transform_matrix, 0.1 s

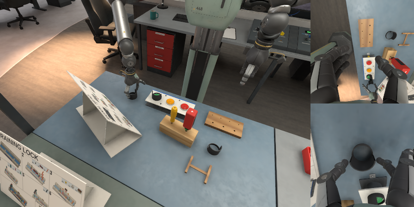R 515 -298 43, 0 1 -100, -100 8 0, 70, tips 0 -45 145, 23 97 134, 0 43 146, -23 102 129. L 444 274 319, 1 0 -100, 99 -15 1, 65, tips 0 42 145, 23 -40 147, 0 -40 147, -23 -41 147. Base. Camera 1148 154 759, -62 -28 -73, -44 90 2
right matrix: -0.084 -0.996 0.001 0.515 -0.996 0.084 0.014 -0.298 -0.014 0.001 -1.000 0.043; gripper: 0.070; thumb: 0.000 -0.045 0.145; index: 0.023 0.097 0.134; middle: 0.000 0.043 0.146; ring: -0.023 0.102 0.129
left matrix: 0.149 0.989 0.008 0.444 0.989 -0.149 -0.002 0.274 -0.001 0.008 -1.000 0.319; gripper: 0.065; thumb: 0.000 0.042 0.145; index: 0.023 -0.040 0.147; middle: 0.000 -0.040 0.147; ring: -0.023 -0.041 0.147
base: 0.000 0.000 0.000

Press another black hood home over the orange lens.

right matrix: -0.085 -0.996 0.003 0.515 -0.996 0.085 0.014 -0.298 -0.014 -0.002 -1.000 0.039; gripper: 0.071; thumb: 0.000 -0.045 0.144; index: 0.023 0.101 0.131
left matrix: 0.149 0.989 0.008 0.444 0.989 -0.149 -0.001 0.274 0.000 0.008 -1.000 0.319; middle: 0.000 -0.041 0.147
